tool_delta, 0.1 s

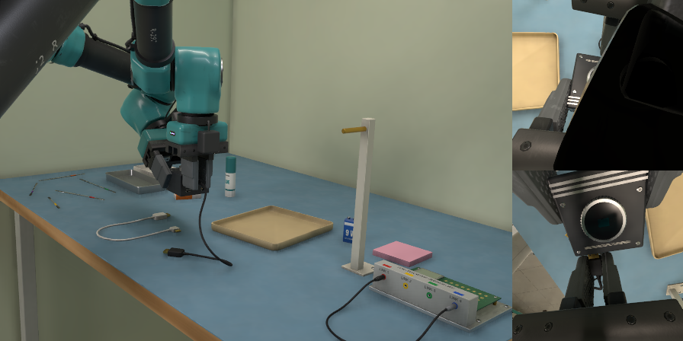R -95 247 1003, 0 100 0, 81 0 59, 14. L -130 256 1076, 48 57 -67, -82 1 -58, 60. Camera 1173, 1 22 98, 100 -4 0

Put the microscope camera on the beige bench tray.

R502500500499499499486 L500500500500500500490
